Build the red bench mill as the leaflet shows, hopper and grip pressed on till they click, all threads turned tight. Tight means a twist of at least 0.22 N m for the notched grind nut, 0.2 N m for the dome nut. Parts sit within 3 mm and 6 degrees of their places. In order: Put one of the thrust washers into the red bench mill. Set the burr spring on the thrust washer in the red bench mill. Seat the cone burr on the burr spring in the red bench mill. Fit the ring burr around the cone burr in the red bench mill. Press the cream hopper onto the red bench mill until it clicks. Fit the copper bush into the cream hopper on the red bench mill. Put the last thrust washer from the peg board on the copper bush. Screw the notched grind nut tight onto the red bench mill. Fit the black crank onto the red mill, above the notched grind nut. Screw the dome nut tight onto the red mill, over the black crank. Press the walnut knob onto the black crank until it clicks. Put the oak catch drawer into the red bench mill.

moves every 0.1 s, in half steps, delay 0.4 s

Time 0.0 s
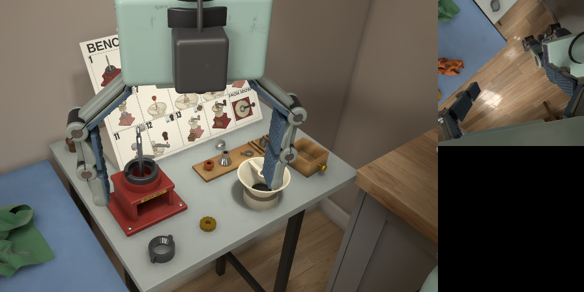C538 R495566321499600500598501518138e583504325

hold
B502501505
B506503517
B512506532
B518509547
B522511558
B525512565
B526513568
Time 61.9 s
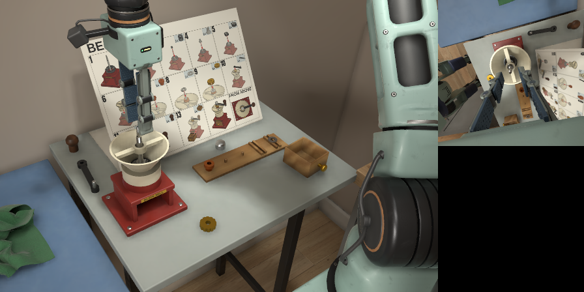C538 R468611415500600500441500581036e553526398

R573540560500502500500e546508509
R571542559500502500500e545514511
R567550558500504500500e541520516
R561560552e534524520
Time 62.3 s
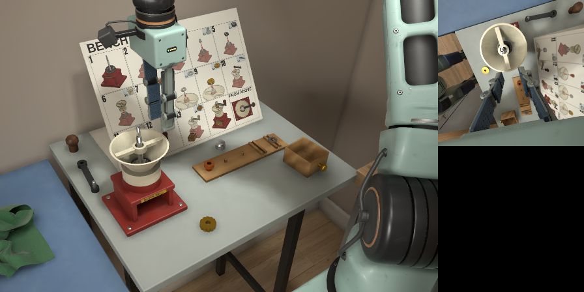C538 R479616424500600500442500581036e560527399

R551572542
R542584533
R525586521
R511578510
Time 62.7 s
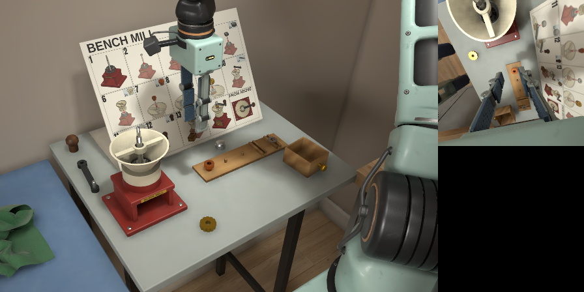C538 R494626437500600500444500583036e570530402

R505560504
R502536501
R500514500
hold
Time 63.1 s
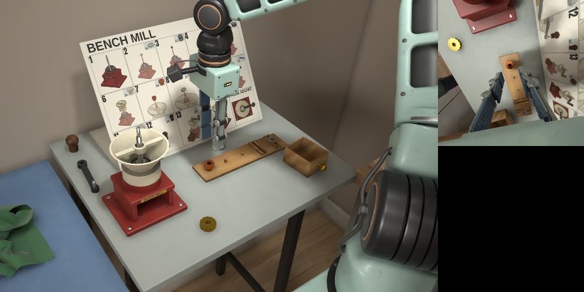C538 R502645444500600500444500583036e574538408

R500500500
hold
hold
R497504497
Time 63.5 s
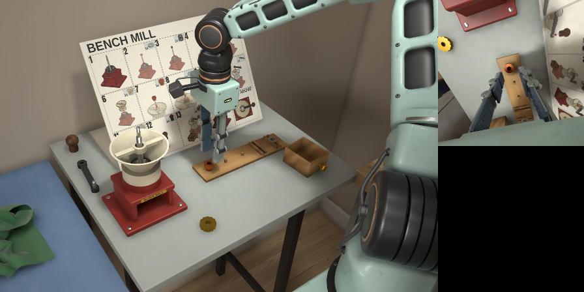C538 R502651444500600500444500583036e573542411

R496512494
R494520492
R494526492
R496524494
R499516497
R502508501
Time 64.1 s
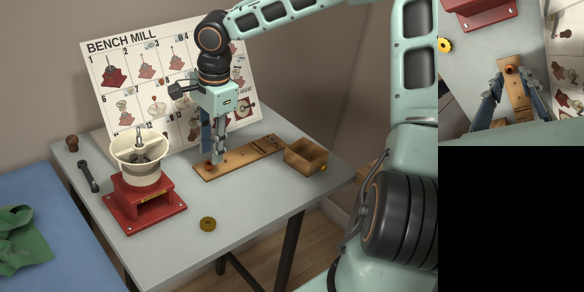C538 R502653443500600500444500583036e573542411

hold
hold
hold
R500500500500500500483
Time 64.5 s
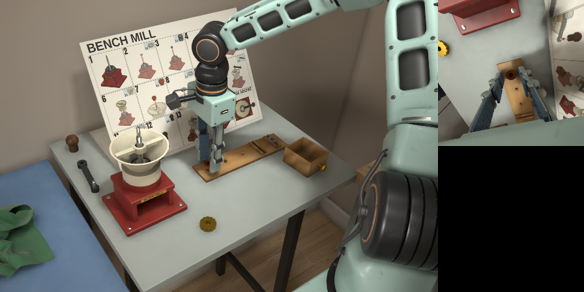C538 R501657442500600500444500583036e572544413

hold
hold
hold
hold
hold
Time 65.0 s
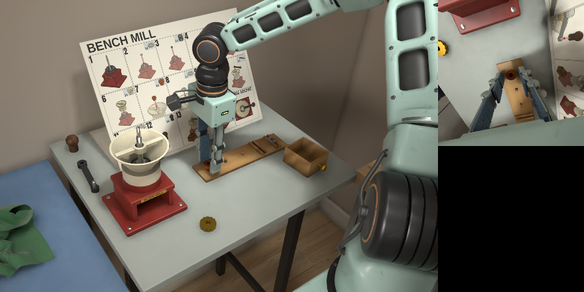C538 R501658442500600500444500583034e572544413

R500492500500502500495
R500480500e499486491
R500456500500500500500e503476484
R500430500e510468476
R498410499500502500500e509462467
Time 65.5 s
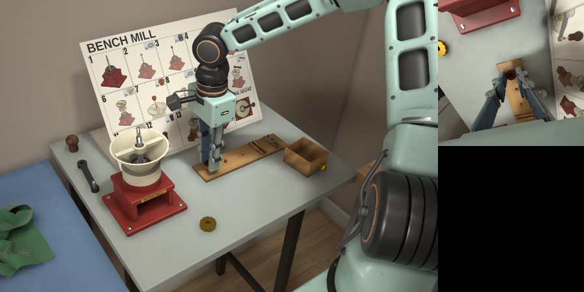C538 R501658442500600500444500583023e572544413

R492400493498504499500e504458463
R478400482498512499500
R460412468500524500500
R445424456501534498500
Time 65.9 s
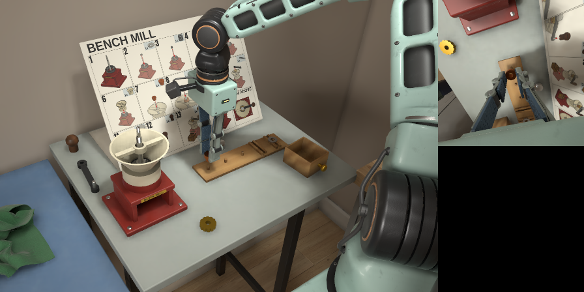C538 R501648442500600501444499583023e573539409

R435436447501540498500
R432442446500544500500
R432444444500544500500
R430444443500544500500
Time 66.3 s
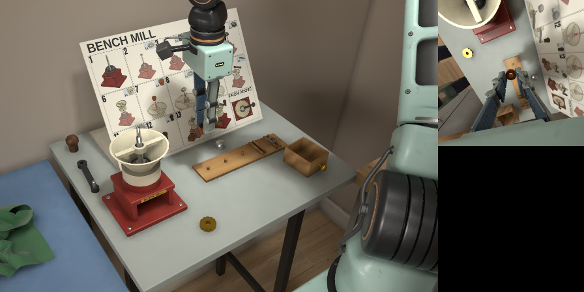C538 R496627438499600500453499588023e572530401

R434448446500542500500
R444458454499536502500e458486473
R457472465499528502500e466490480
R472492478500518500500e477496492
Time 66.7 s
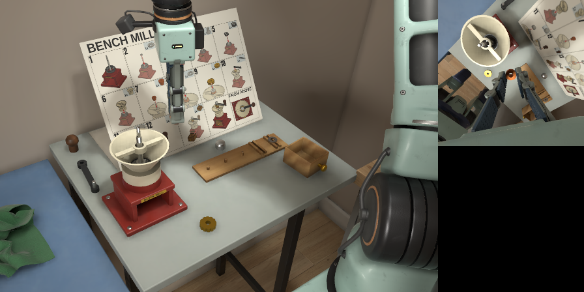C538 R482613426500600501484499599023e561523394

R487514489500508500500
R495518496499502502500
R500510500
R500504500
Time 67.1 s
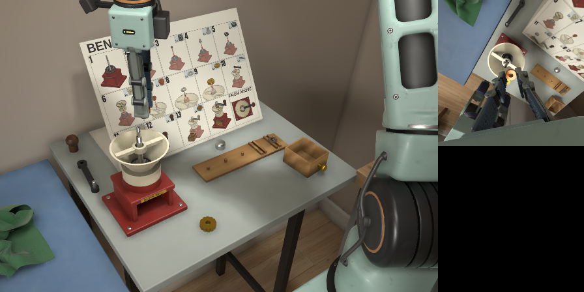C538 R469604415500600500511500599023e551520388

hold
hold
hold
R501508498
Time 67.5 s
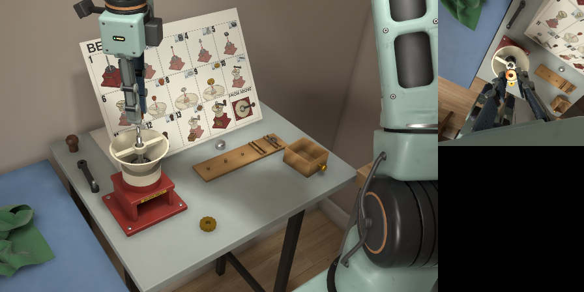C538 R467606414500600500515500599023e550520389

R501516498
R501524498
R500528500
R500528500
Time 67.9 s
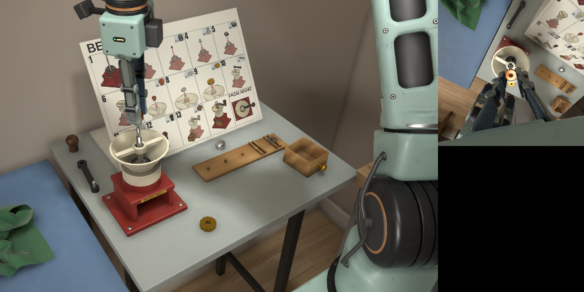C538 R467607414500600500515500599023e550520389

R500524500
R500522500
R500524500
R500524500
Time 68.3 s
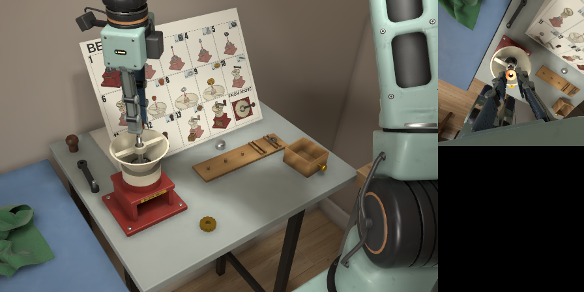C538 R467612414500600500515500599023e549521390

R500522500
R501518498
R501516498
hold
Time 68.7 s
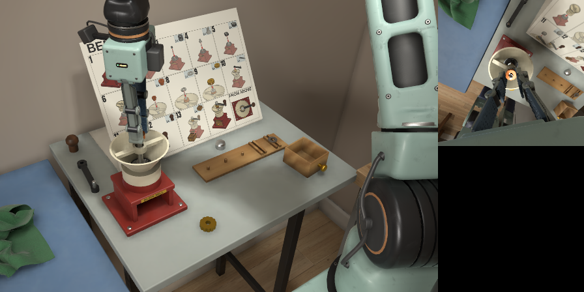C538 R467618414500600500515500599023e549523392

R500502500
hold
hold
R500500500500500500510
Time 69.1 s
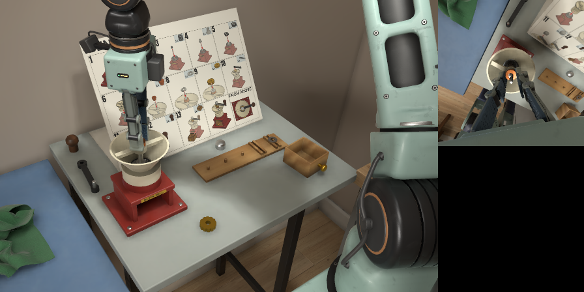C538 R467622414500600500515500599023e548524394

hold
hold
hold
R502494501
R502482501
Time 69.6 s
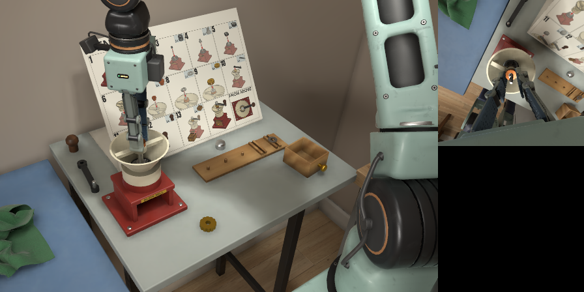C538 R467622414500600500515500599025e548524394

R500460500e502488482
R498436499e504482476
R500422500e506482477
R505424504500502500500e507484479
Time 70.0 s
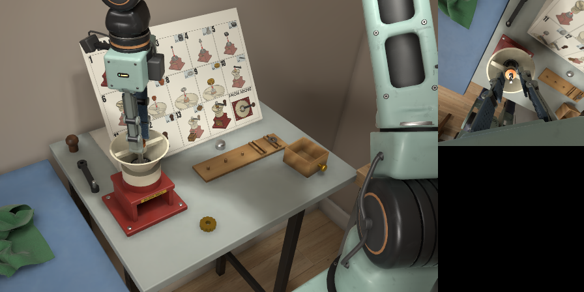C538 R467621414500600500515500599033e548524394

R513442511500504500500e510488482
R525474519498508499500e516492490
R540506532498514499500
R555534544501518498500
